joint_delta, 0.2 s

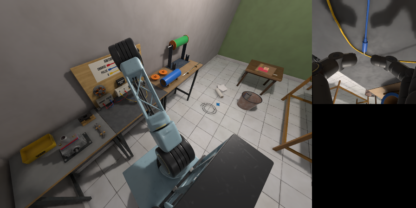R joints 3 49 -19 90 2 48 11, 739 -252 53, -13 -18 -97, 87 -49 -2, 25, tips 0 -25 158, 30 120 161, 0 23 160, -30 124 157. Torso joints 530. Base. Camera 1 155 829, 52 -41 -75, -62 -78 0

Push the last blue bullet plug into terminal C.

R500504501499501496500499t500500500i500505495m500500500r500500501 B500500500
